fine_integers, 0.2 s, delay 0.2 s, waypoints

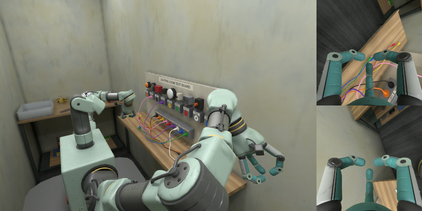R 444 -475 284, 30 -51 -81, -41 70 -59, 22, tips 0 -19 133, 16 9 133, -16 10 132. L 378 540 147, 8 58 -81, 11 80 59, 22, tips 0 19 133, 16 -9 132, -17 -9 133. Base. Camera -13 -690 640, 45 84 -31, 87 -49 -4
44425,-47467,28425,-7460,27432,-8921,2183,0,-1887,13283,1633,938,13265,-1624,996,13225,37822,53960,14739,2063,29419,9542,2232,0,1940,13260,1631,-941,13245,-1675,-947,13256,0,0,0

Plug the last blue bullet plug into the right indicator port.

44392,-47493,28435,-7611,27375,-8852,2174,0,-1975,13306,1652,960,13227,-1759,1014,13231,38236,54041,4582,2033,29414,9504,2275,0,1980,13289,1616,-941,13249,-1650,-997,13259,-4,-55,-1
